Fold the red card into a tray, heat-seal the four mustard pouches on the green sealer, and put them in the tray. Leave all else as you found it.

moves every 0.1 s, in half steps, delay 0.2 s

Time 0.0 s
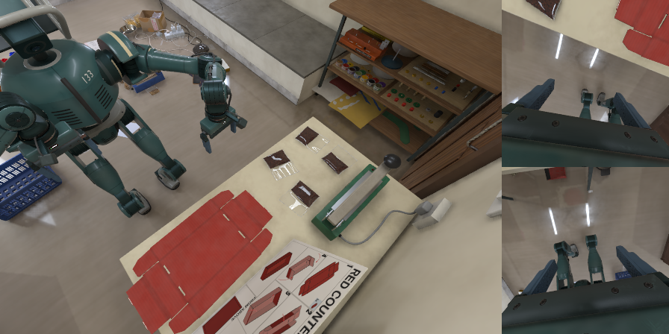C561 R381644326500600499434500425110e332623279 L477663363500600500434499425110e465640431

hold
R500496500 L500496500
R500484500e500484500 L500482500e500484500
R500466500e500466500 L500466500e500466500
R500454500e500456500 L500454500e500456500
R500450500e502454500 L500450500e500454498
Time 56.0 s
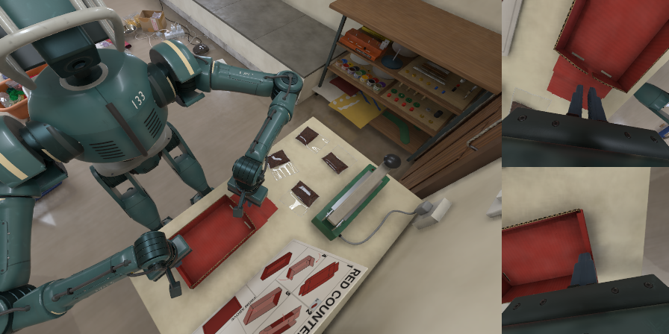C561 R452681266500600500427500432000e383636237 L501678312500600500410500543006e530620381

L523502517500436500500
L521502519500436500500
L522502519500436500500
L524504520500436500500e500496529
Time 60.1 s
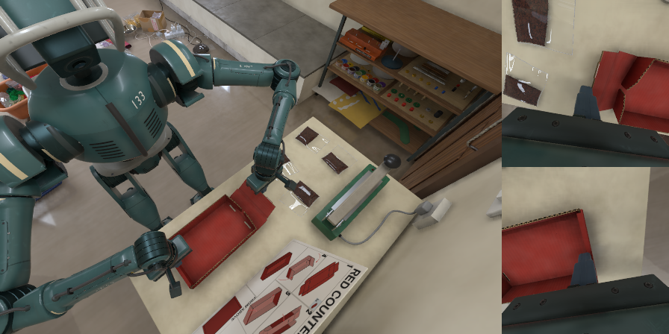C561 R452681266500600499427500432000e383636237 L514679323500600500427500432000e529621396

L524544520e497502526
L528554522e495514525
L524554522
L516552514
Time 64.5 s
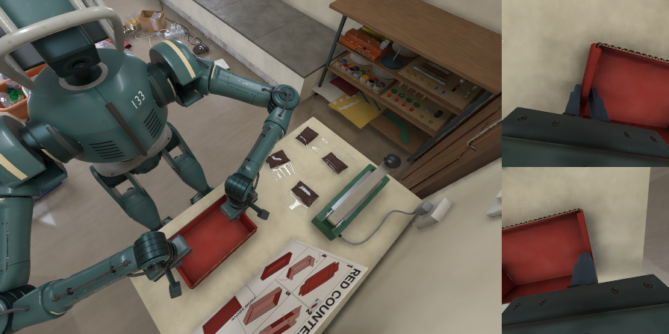C561 R452681266500600499427500432000e383636237 L495690306499600498427498432016e527626374

L500492500
hold
hold
L502500498500500500497
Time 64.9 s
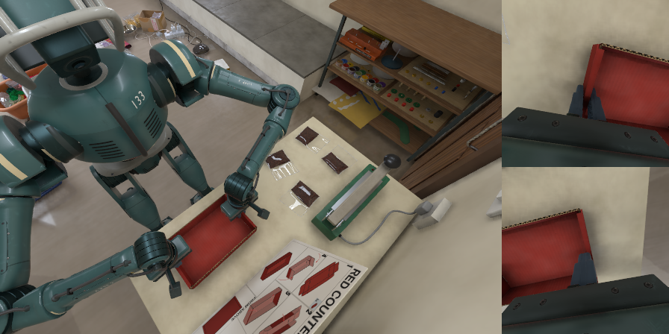C561 R452681266500600499427499432000e383636237 L495689306500600500427500432010e528626373

hold
L502502498
L500508498
L500516498
L500520498
L500520498
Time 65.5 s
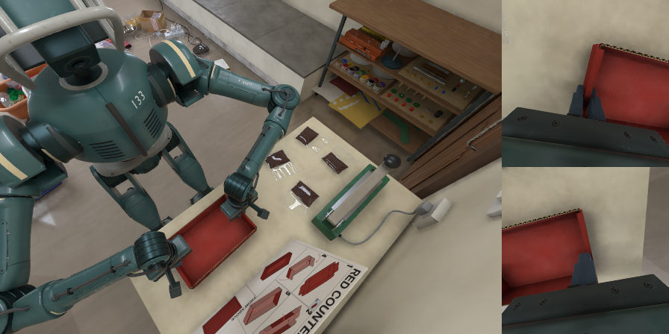C561 R452681266500600499427499432000e383636237 L495689306500600500427500432010e527626373

L500526498
L500530498
L500532498
L498530498
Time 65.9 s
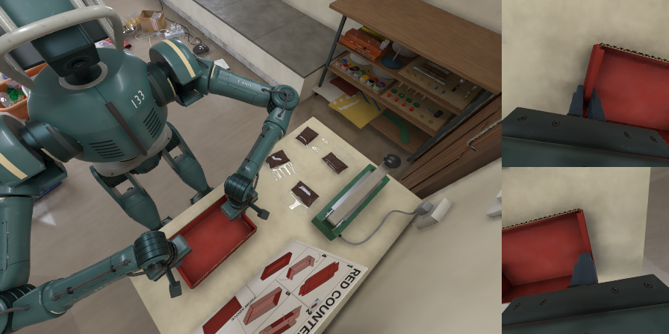C561 R452681266500600499427500432000e383636237 L495690306500600500427500432010e527627373

L498524500
L498522500502500502504
hold
hold
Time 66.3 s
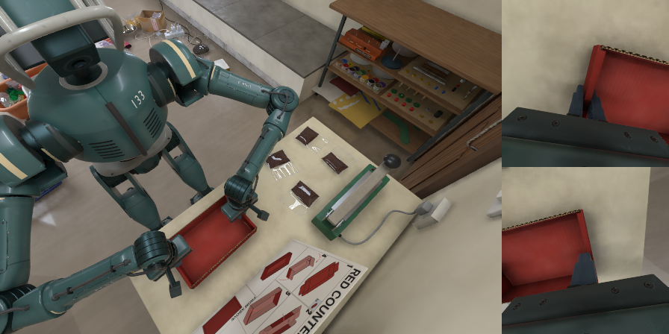C561 R452681266500600499427500432000e383636237 L495693306501600499427500432010e527628373

L498518500
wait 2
L498506500502500502515
L498494500
L498476500
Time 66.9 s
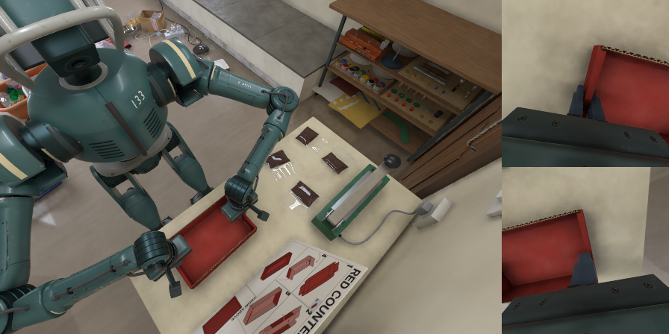C561 R452681266500600499427500432000e383636237 L495693306501600500427500432009e527628373

L500460498500500500500
L500446498e506468501
L500436498500500500476
L499448496
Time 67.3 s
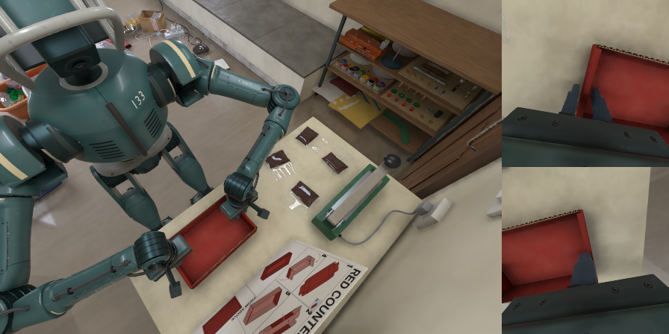C561 R452681266500600499427500432000e383636237 L495687306500600500427500432024e527626373

L497474495
L497490495
L499500496
L499510496
